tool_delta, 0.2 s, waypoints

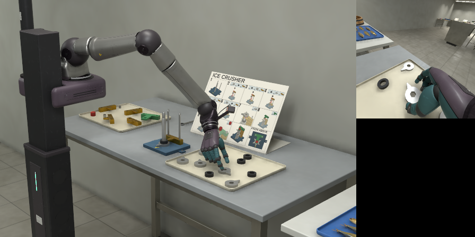R 173 774 1911, 42 89 -17, -36 0 -93, 37, tips 15 11 124, 15 82 126, 6 43 74, -10 40 66, -21 39 60. Base. Camera 813, 0 30 95, 100 0 0

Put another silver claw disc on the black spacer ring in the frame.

R492500516500500500501t500499500i500500500m500500500r500500500l500500500 B500500500
